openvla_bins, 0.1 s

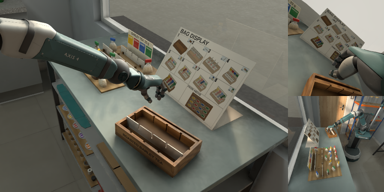R 37 7 912, 14 68 72, 85 -46 27, 18, tips 15 30 125, 21 63 126, 4 63 125. Base. Camera 642, 5 -82 -57

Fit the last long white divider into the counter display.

128 128 128 128 128 128 49 128 128 128 128 128 128 128 128 128 147 128 128
